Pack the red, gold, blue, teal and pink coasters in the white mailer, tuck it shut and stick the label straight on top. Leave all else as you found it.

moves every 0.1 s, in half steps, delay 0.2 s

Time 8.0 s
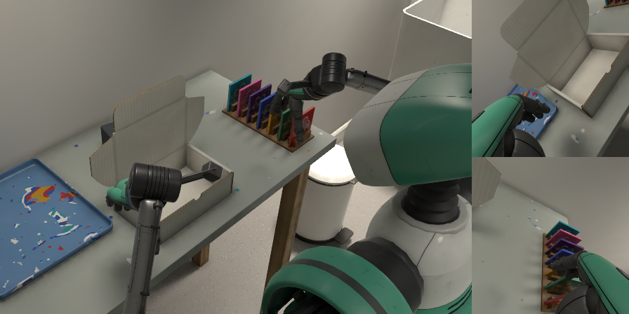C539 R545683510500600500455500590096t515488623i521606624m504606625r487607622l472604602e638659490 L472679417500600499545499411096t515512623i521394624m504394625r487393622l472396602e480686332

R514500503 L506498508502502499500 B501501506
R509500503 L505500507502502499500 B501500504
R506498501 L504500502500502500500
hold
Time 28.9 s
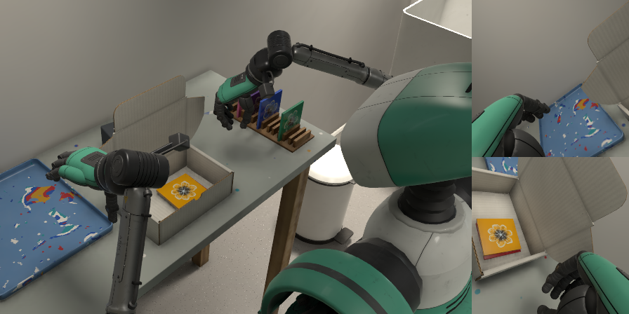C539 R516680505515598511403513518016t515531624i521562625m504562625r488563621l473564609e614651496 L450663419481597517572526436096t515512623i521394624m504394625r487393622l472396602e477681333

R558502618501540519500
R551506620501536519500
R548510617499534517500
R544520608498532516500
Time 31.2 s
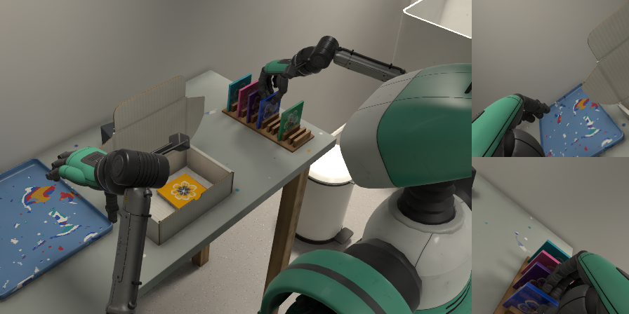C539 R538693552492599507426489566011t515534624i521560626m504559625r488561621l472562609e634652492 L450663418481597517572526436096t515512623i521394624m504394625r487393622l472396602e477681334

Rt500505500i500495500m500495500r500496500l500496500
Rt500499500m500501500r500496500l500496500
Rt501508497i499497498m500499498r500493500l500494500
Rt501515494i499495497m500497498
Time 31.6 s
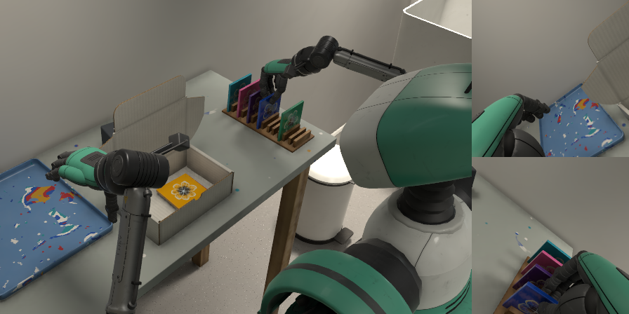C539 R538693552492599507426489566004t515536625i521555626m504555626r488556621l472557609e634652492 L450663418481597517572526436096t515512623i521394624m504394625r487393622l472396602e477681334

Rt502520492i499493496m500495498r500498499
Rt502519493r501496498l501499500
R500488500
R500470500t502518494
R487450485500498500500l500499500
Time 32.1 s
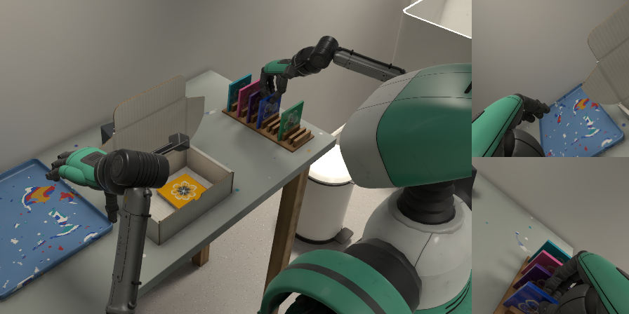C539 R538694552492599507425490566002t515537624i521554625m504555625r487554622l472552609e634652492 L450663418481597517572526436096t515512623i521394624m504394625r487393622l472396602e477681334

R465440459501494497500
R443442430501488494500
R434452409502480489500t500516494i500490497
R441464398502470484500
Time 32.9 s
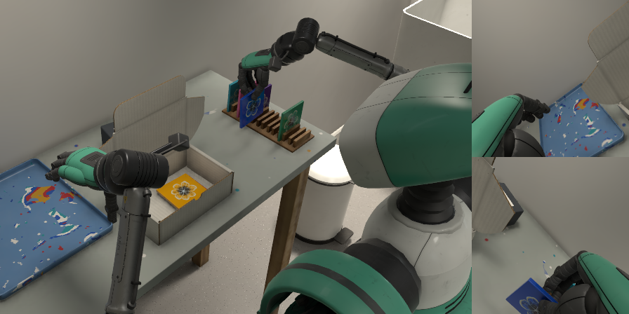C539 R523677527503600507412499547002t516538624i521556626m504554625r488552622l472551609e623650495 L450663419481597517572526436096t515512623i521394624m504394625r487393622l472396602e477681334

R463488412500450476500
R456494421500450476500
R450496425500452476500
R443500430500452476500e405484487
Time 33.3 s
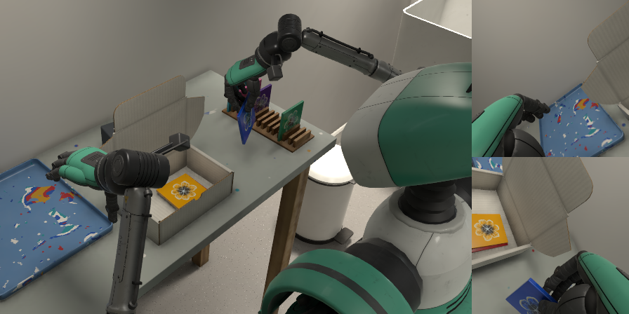C539 R517673507517598513402516513002t516538624i521556626m504554625r488552622l472551609e612648496 L450663418481597517572526436096t515512623i521394624m504394625r487393622l472396602e477681333

R438504433502452474500e399480479
R436506437502452474500t499516494
R434506438500452476500
R434506438502452477500
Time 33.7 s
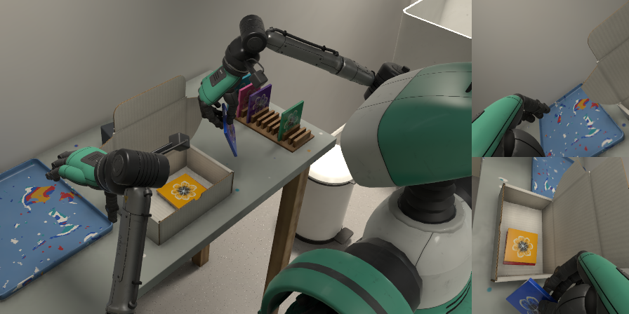C539 R506673492529593522408534478002t516538624i521556626m504554625r488552622l472551609e592645494 L450663419481597517572526436096t515512623i521394624m504394625r487393622l472396602e477681333

R434508438503452476500
R442506442503456479500
R452506453502464482500
R467502469502476489500
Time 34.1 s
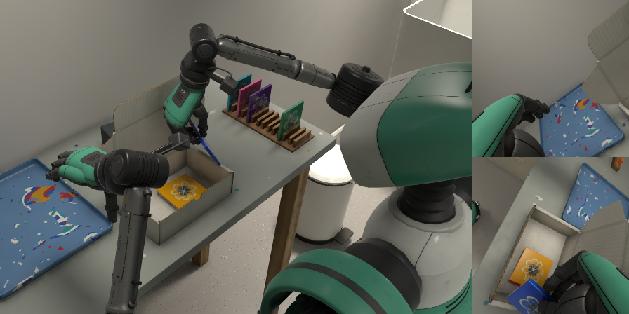C539 R492675480536587534429550449002t516538624i521556626m504554625r488552622l472551609e569642483 L450663419481597517572526436096t515512623i521394624m504394625r487393622l472396602e477681333

R486500486t498516494
R499498498500498500500
hold
hold
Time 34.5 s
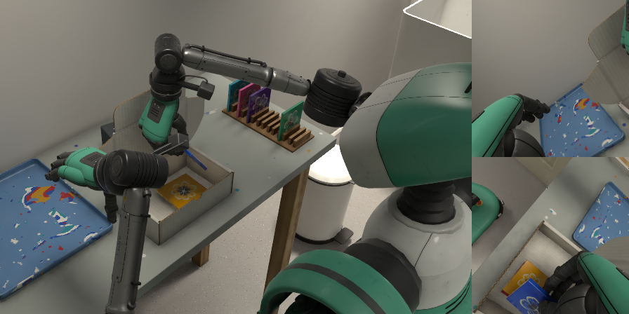C539 R484676473537583542445556438002t516538624i521556626m504554625r488552622l472551609e558639472 L450663418481597517572526436096t515512623i521394624m504394625r487393622l472396602e477681333

R502516499
R503536501
R504554502
R504560502e509524511
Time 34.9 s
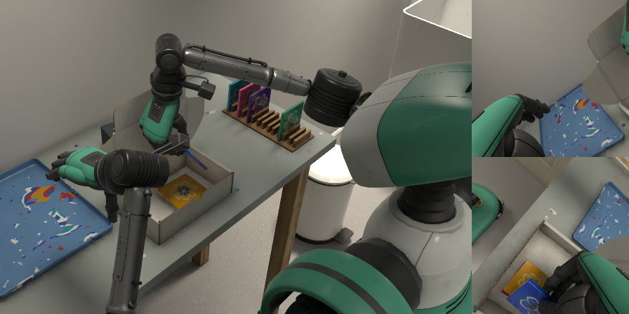C539 R484677473537583542445556438002t516538624i521556626m504554625r488552622l472551609e558640473 L450663418481597517572526436096t515512623i521394624m504394625r487393622l472396602e477681333

R503556501
R503544501
R503532501
R503522501
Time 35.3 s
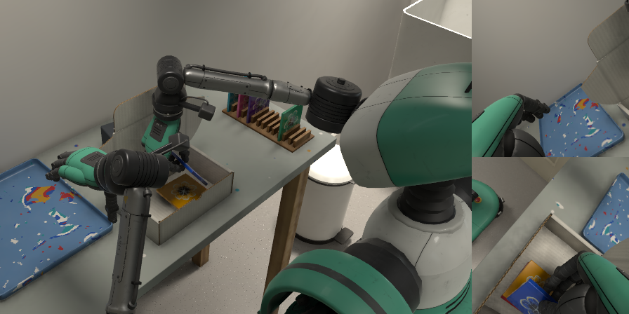C539 R485689474537583542445556438002t516538624i521556626m504554625r488552622l472551609e560646475 L450663419481597517572526436096t515512623i521394624m504394625r487393622l472396602e477681334

R500510500
hold
Rt497516493
hold
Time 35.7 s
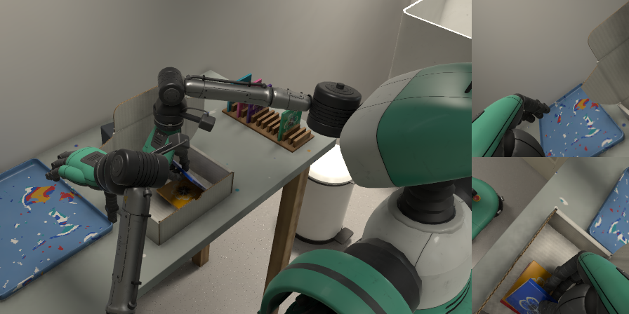C539 R485694474537583542445556438002t516538624i521556626m504554625r488552622l472551609e561648475 L450663419481597517572526436096t515512623i521394624m504394625r487393622l472396602e477681334

hold
hold
hold
R503498501
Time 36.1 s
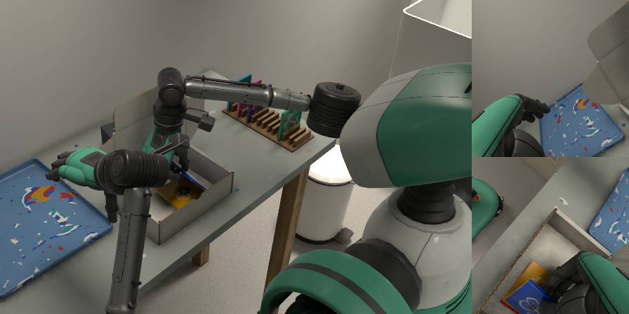C539 R485694474537583542445556438002t515538624i521555625m504554625r488553622l472551609e561648475 L450663419481597517572526436096t515512623i521394624m504394625r487393622l472396602e477681334

hold
hold
hold
R494510492t499508497i500495498m500498499r500498499
R487520485t501500500i500499500m500499500r500499500
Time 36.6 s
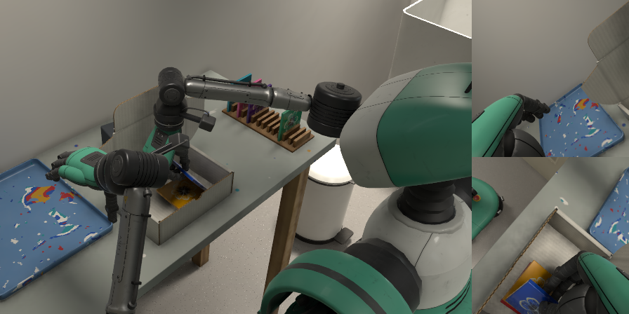C539 R486694474537583542445556438002t515538624i521555625m504554625r488553622l472551609e561648475 L450663419481597517572526436096t515512623i521394624m504394625r487393622l472396602e477681334

R483532478t500499500i500501500m500501500r500501500l500501500
R480538477t500499500i500502500m500502500r500501500l500502500
R482542481t500499500i500503500m500503500r500502499l500503500
R487540485t500499500i500503500m500503500r501502499l500504500
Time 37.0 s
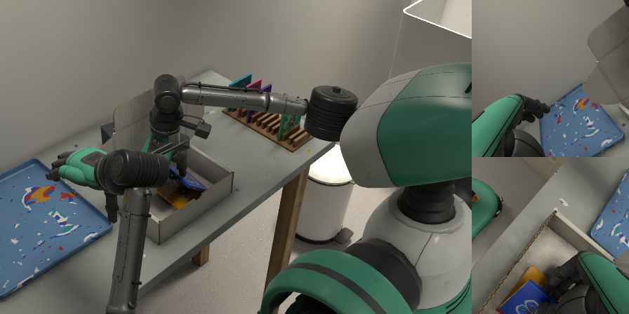C539 R483698471537583542445556438005t515536624i521556626m503555625r487554623l472552609e559650473 L450663418481597517572526436096t515512623i521394624m504394625r487393622l472396602e477681334

R491534489t500497500i500505500m500506500r501504498l500509500
R494526492t500497499i499505499m501505499r501507499
R491516487t500497499i499503499m501504499r500505499l500507500
R487500485t500499500m501501500r500503500l500504500
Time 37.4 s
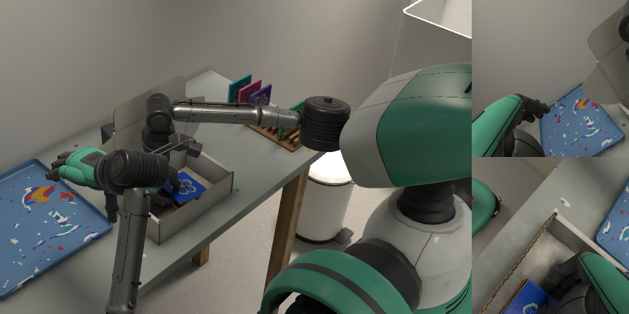C539 R480706468537583542445556438013t515532625i522561626m503560625r488560622l472557609e556653469 L450663418481597517572526436096t515512623i521394624m504394625r487393622l472396602e477681334

R491468489t500501501i500499501m500499501r499499500
R500436500501504502500
R522424514499520510500t500501500e534472547
R543430529498536518500
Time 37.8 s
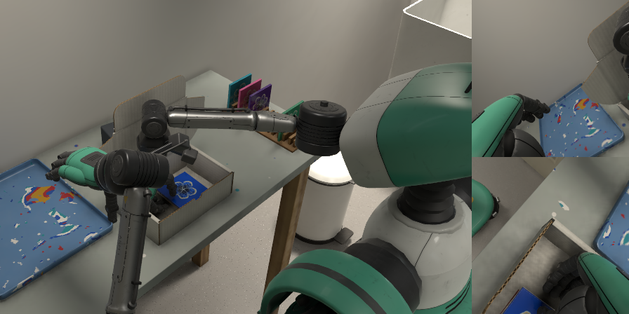C539 R478706465537583542445556438018t515530624i521563625m504563625r488564621l472564609e554653466 L450663418481597517572526436096t515512623i521394624m504394625r487393622l472396602e477681334

R556438540498544523500
R561444544497548524500
R563452551497550524500
R567462564497550524500
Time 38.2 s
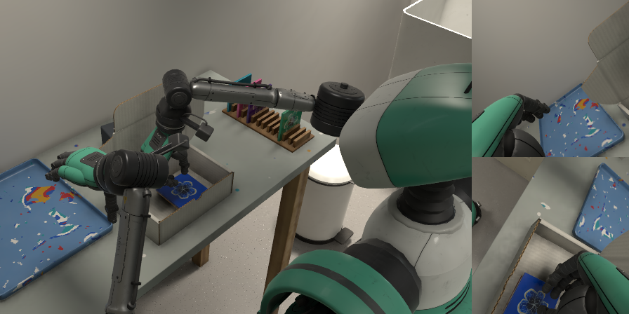C539 R485691470535587534427548452016t515531624i521562626m504562626r487563621l472565609e565649479 L450663419481597517572526436096t515512623i521394624m504394625r487393622l472396602e477681334

R572472579497548524500e612502548
R577480593497548524500e620502540
R580484601498548523500e620502528
R579488603498548523500e618504517
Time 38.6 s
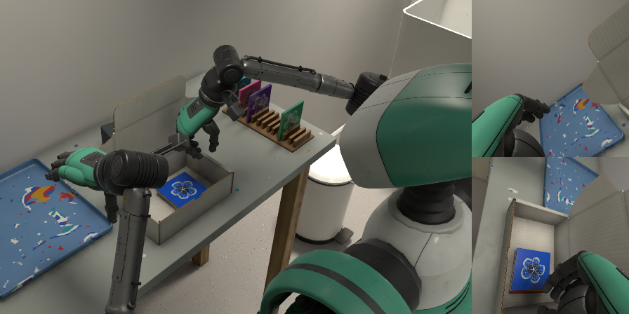C539 R499683483528594520407532482016t515531624i521562626m504562626r487563621l472565609e588650492 L450663418481597517572526436096t515512623i521394624m504394625r487393622l472396602e477681333

R572488608500548524500e608500507
R562490615498548523500e591498499
R545492621497542521500
R530496627498538518500
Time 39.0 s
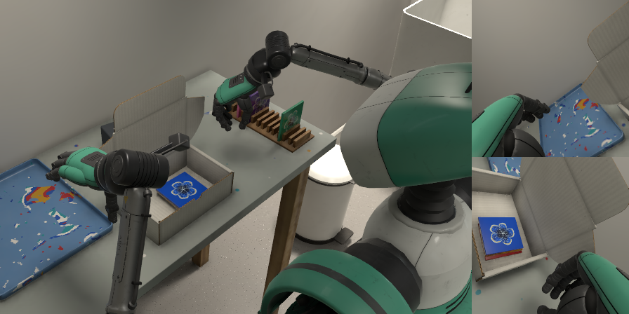C539 R515681505516598511402514516016t515531624i521562626m504562626r487563621l472565609e613651496 L450663419481597517572526436096t515512623i521394624m504394625r487393622l472396602e477681333

R510500630499534517500
R495502633500530514500
R487504632502526513500
R486506630502524513500
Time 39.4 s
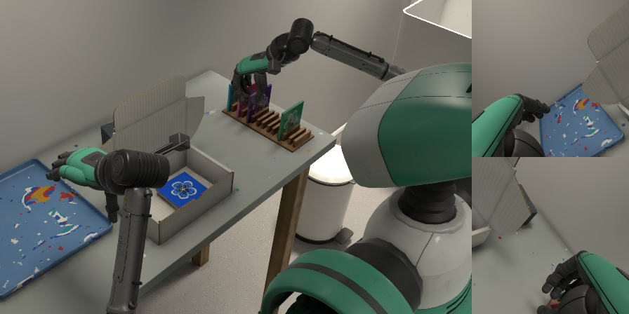C539 R522680531504600507410500544016t515531624i521562626m504562625r487563621l472565609e621651495 L450663418481597517572526436096t515512623i521394624m504394625r487393622l472396602e477681333

R484510627502524513500
R484518617501524512500
R488540575503516508500
R492560532502506503500
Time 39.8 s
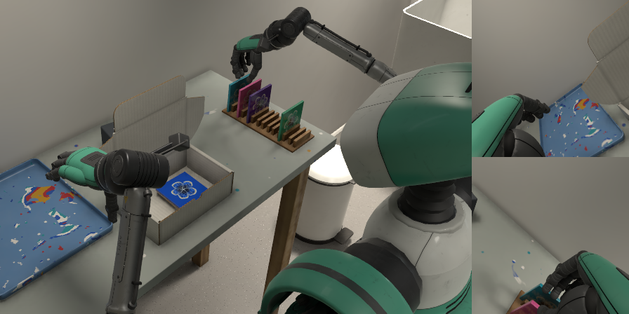C539 R519681559495600506420493560016t515531624i521562626m504562626r487563621l472565609e609652496 L450663419481597517572526436096t515512623i521394624m504394625r487393622l472396602e477681333

R497556507e499514498
R497536499
R499516498
hold
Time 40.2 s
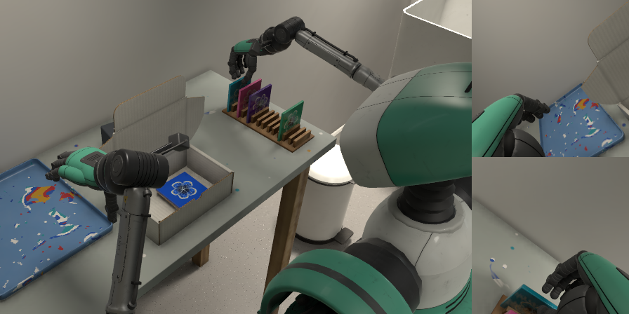C539 R518691570492599506425490566016t515531624i521562626m504562626r487563621l472565609e602654495 L450663419481597517572526436096t515512623i521394624m504394625r487393622l472396602e477681333

hold
hold
Rt500503500i500495500m500497500r500497500l500497500
Rt500505500i500493500m500495500r500495500l500495500
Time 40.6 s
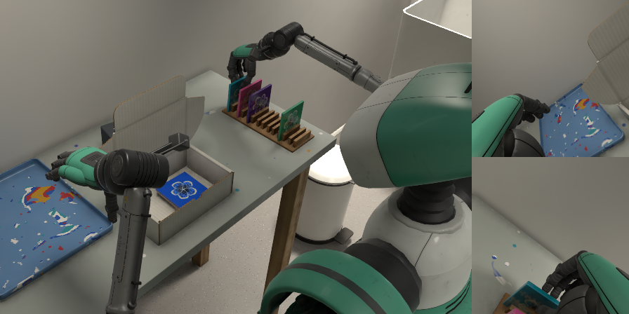C539 R518694569492599507425490566016t515531624i521562626m504562626r487563621l472565609e603654495 L450663418481597517572526436096t515512623i521394624m504394625r487393622l472396602e477681334

Rt500505500i500493499m500494500r500495500l500495500
Rt500505500i500492499m500494500r500495500l500495500
Rt500505500m500494500r500495500l500495500
Rt500502499i500499499m500499499r500494500l500494500
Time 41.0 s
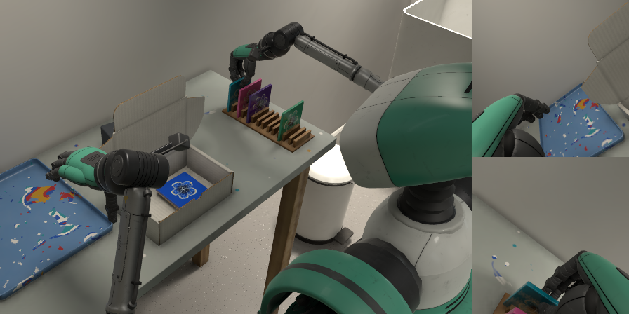C539 R518694569492599507425490566006t515536625i521556626m504557626r487558622l472560609e603654495 L450663419481597517572526436096t515512623i521394624m504394625r487393622l472396602e477681334

Rt501509497i500497498m500499498r500494500l500494500
Rt502516494i499494497m500498498r501498499
R500496500t502519493i499491497m500496499r501496498
R500480500m500496499
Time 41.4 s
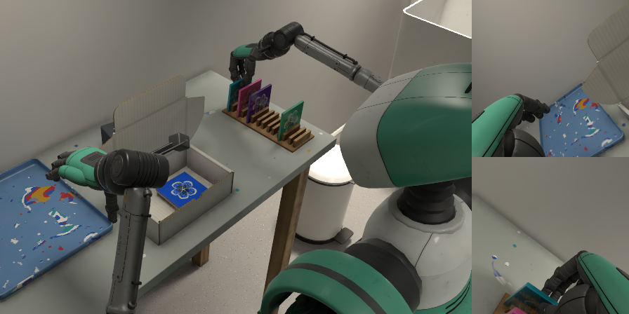C539 R518693569492599507425490565004t515536625i521554625m504555625r487553623l472553609e603654495 L450663419481597517572526436096t515512623i521394624m504394625r487393622l472396602e477681334

R497460495r501496498l501498499
R479444476502496499500
R458440449502492496500
R445446421500486493500r500498499
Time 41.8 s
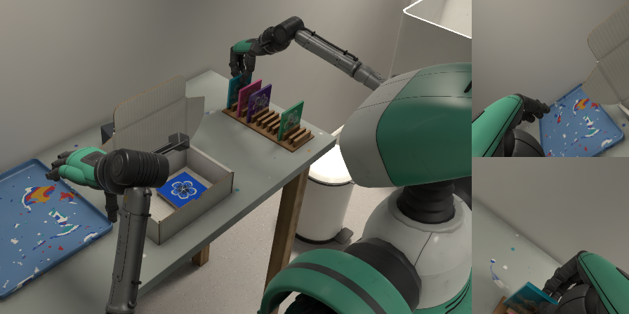C539 R517689569492599507425490565002t515537624i520554625m504554625r487554622l472551609e602653495 L450663419481597517572526436096t515512623i521394624m504394625r487393622l472396602e477681334

R446460401499482488500
R474470390500474486500
R507478382502468484500e541494507
R532482380501466483500e552492506
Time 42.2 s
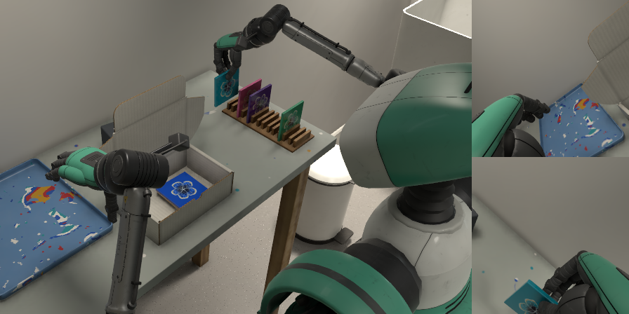C539 R506678551498600507417494556002t516537624i520554626m504554625r487552621l473550609e600650495 L450663418481597517572526436096t515512623i521394624m504394625r487393622l472396602e477681334

R540482379499464481500e544492504
R534482378498462479500e533490502
R525486380500460478500
R506490387500456476500
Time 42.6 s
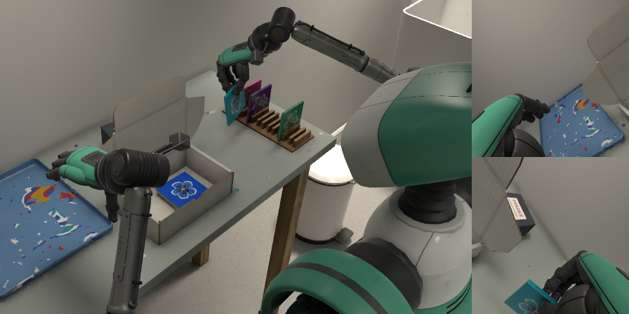C539 R513674526508599509406505533002t516537624i520555626m504554625r487552621l473550609e609649496 L450663419481597517572526436096t515512623i521394624m504394625r487393622l472396602e477681333

R489494397499454474500t500517494i500490496r500499500
R469498407499452474500
R458502420500452476500
R447504427500452476500
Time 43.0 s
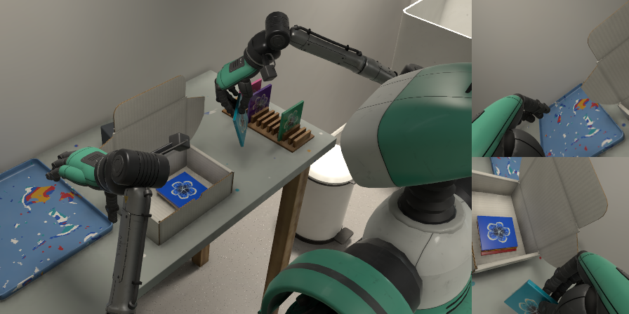C539 R513673503522596515402522502002t515537624i521554626m504554625r487553622l473550609e607647496 L450663418481597517572526436096t515512623i521394624m504394625r487393622l472396602e477681333

R441506434500454476500
R436506437500454476500
R435506440502454477500r501497499
R434506438502452477500e400474444
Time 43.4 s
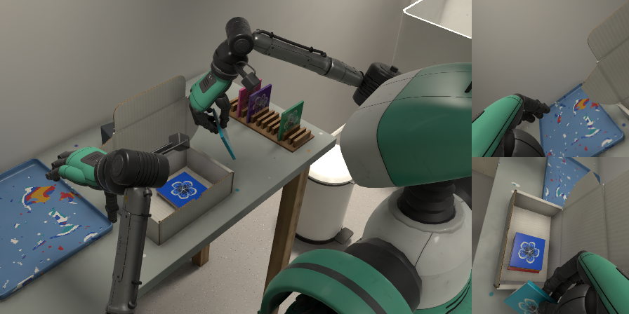C539 R502674488532591525413539470002t515537624i521554626m504554625r487553622l473550609e588645492 L450663419481597517572526436096t515512623i521394624m504394625r487393622l472396602e477681334

R438508440502454477500
R447506449502462482500
R459504460502470484500
R478500478502482492500
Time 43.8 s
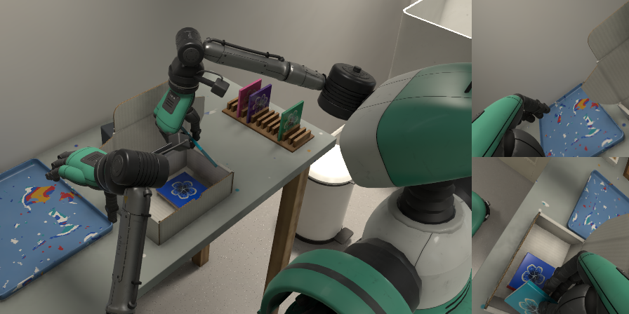C539 R489675476537585537436552444002t515537624i521554626m504554625r488553622l473550609e567641481 L450663419481597517572526436096t515512623i521394624m504394625r487393622l472396602e477681334

hold
hold
hold
R501522502
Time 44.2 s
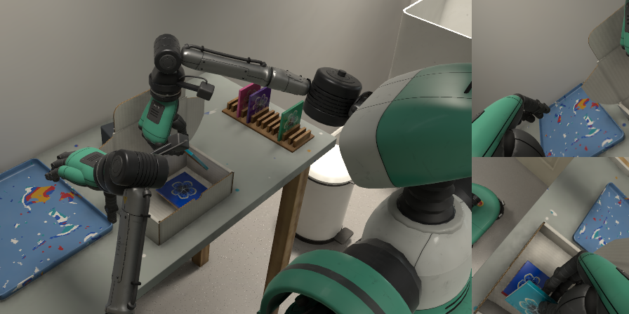C539 R484675472537583542445556438002t515537624i521554626m504554625r488552622l473550609e558639472 L450663418481597517572526436096t515512623i521394624m504394625r487393622l472396602e477681334

R501546502
R502564503
R504566502
R504552502
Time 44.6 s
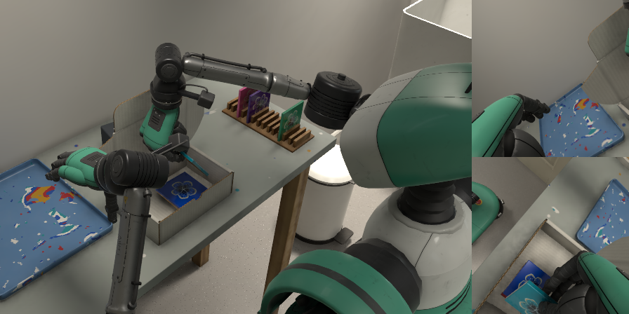C539 R485682473537583542445556438002t515537624i521554626m504554625r488552622l473550609e559642473 L450663418481597517572526436096t515512623i521394624m504394625r487393622l472396602e477681334

R501534502
R500516500
hold
hold
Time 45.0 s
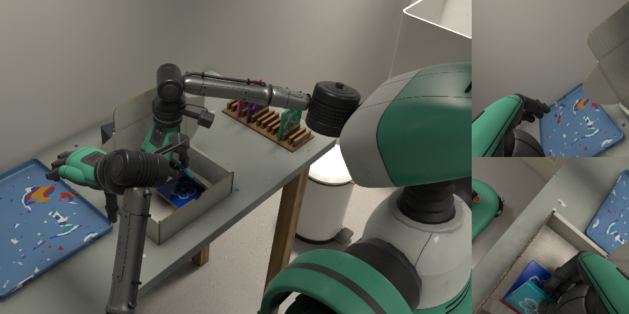C539 R485692473537583542445556438002t515537624i521554626m504554625r488552622l473550609e560648474 L450663419481597517572526436096t515512623i521394624m504394625r487393622l472396602e477681334

R494508492t500513495i499492497m501498499r500498499
R487518485t500504499i500497499m500499500r500499500
R484530480t500499500i500501500m500501500r500501500l500501500
R481538479t500499500i500502500r500501500l500502500
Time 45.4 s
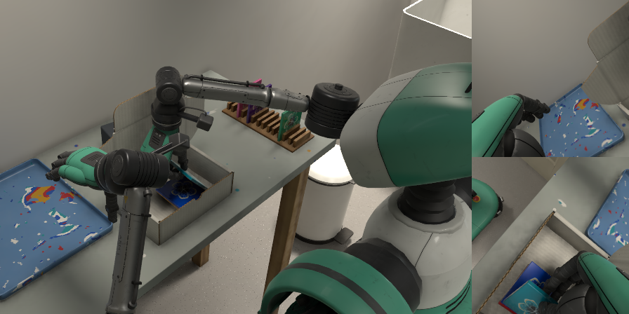C539 R484694472537583542445556438003t515537624i521554626m504554625r487553622l473550609e560648474 L450663419481597517572526436096t515512623i521394624m504394625r487393622l472396602e477681334

R482542481t500499500i500502500m500502500r500501499l500503500
R486540483t500499500i500502500m500502500r500501499l500503500e489510483
R492534488t500496499i500506499m500507499r500505500l499506500e493508490
R494526492t500496499i500506499m500507499r500506499l499510500
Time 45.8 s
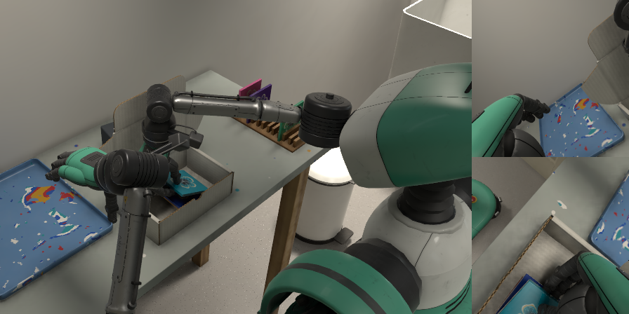C539 R480702468537583542445556438009t515533625i521557626m504557626r487557623l473553609e556651470 L450663418481597517572526436096t515512623i521394624m504394625r487393622l472396602e477681334

R491518489m500506499r501507499
R487504487t500499500i499503500m500501500r501503499l500506501
R489474488t500502500i499500500r500500499
R499444496501504502500i500498500m500498500r500498500
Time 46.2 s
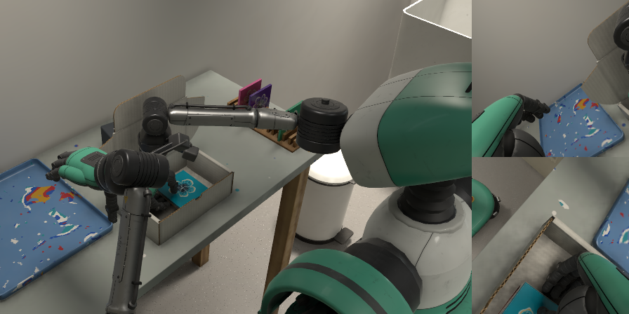C539 R478707466537583542445556438020t515529624i521564625m504564625r487565622l472562609e554653467 L450663419481597517572526436096t515512623i521394624m504394625r487393622l472396602e477681333

R517430510498516508500m500499500
R539432527498530516500
R553442539497540521500
R559450542498546523500e588494578
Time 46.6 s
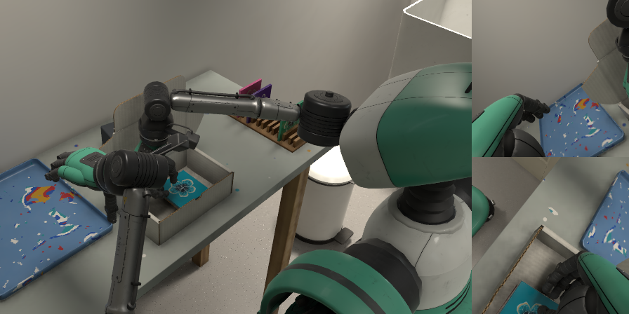C539 R480696466537584539438554442016t515531624i521562625m504562625r488563622l472564610e555649469 L450663418481597517572526436096t515512623i521394624m504394625r487393622l472396602e477681333

R561458548498548523500
R565462557497548524500
R571472573497548524500
R575480587498548523500
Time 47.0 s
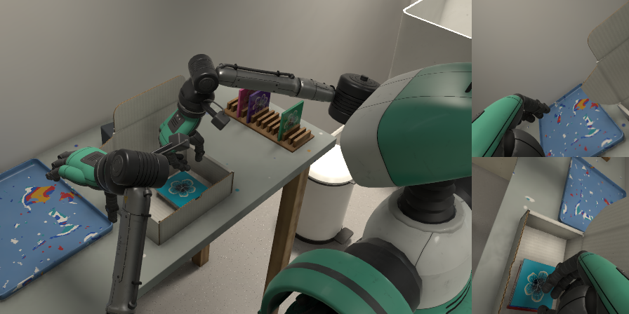C539 R492686475532591527414540467016t515531624i521562625m504562625r488563622l472564610e574649485 L450663419481597517572526436096t515512623i521394624m504394625r487393622l472396602e477681333

R576484596498548523500e616502533
R576486598498548523500e618500522
R575486601497548524500e609500511
R570488607498546523500e600498502
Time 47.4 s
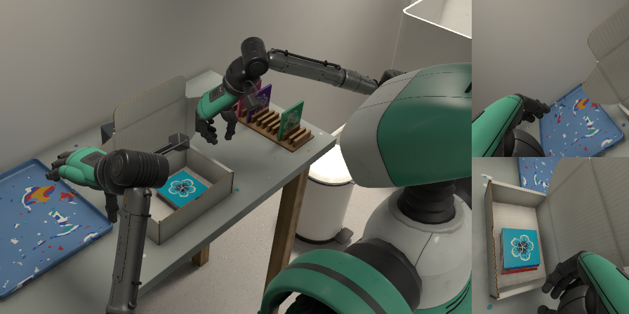C539 R508682494522596515403523500016t515531624i521562625m504562625r488563622l472564610e598650495 L450663419481597517572526436096t515512623i521394624m504394625r487393622l472396602e477681333

R560492614498544523500
R547496620499540520500
R531500626499536517500
R516502629499534517500
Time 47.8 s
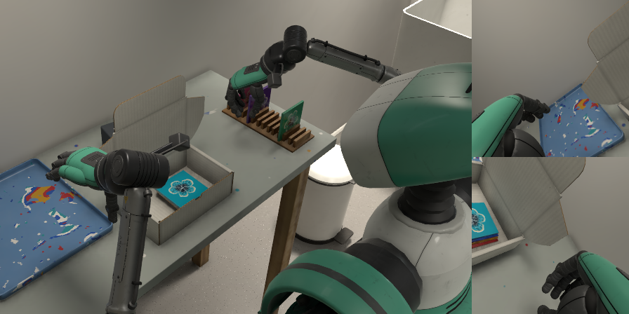C539 R521680517509599508406506532016t515531624i521562625m504562625r488563622l472564610e619650496 L450663418481597517572526436096t515512623i521394624m504394625r487393622l472396602e477681333

R508504627498530516500
R504506628500528514500
R500512625502528513500
R499522614502526513500e459502503
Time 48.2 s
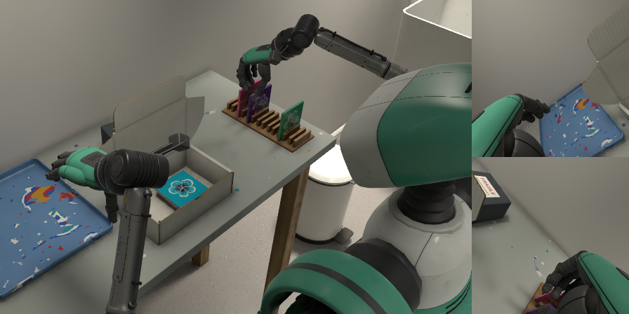C539 R524680544499600506416496554016t515531624i521562625m504562625r488563622l472564610e622651495 L450663419481597517572526436096t515512623i521394624m504394625r487393622l472396602e477681333

R499542570501516509500
R498558530
R498554504
R499536498
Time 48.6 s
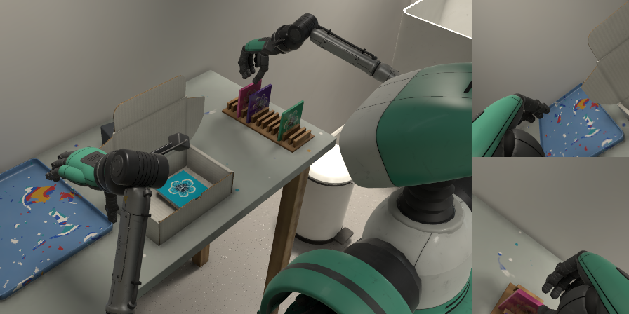C539 R525687563492600506425490566016t515531624i521562625m504562625r488563622l472564610e615652496 L450663419481597517572526436096t515512623i521394624m504394625r487393622l472396602e477681334

R499518498
hold
hold
hold
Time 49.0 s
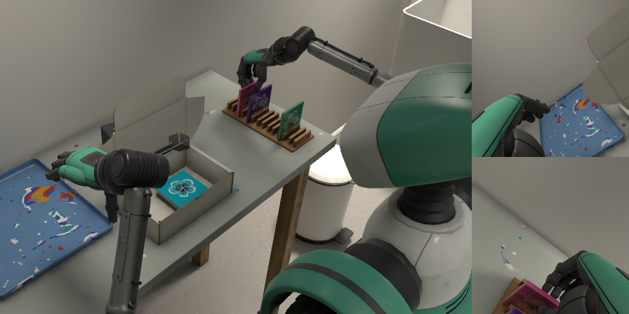C539 R525694564492599507425490566016t515531624i521562625m504562625r488563622l472564610e614655495 L450663419481597517572526436096t515512623i521394624m504394625r487393622l472396602e477681334

Rt500503500i500496500m500495500r500494500l500494500
hold
Rt500503500i500496500m500495500r500494500l500494500
Rt500503500i500496500m500495500r500494500l500494500
Rt500503500i500496500m500495500r500494500l500495500
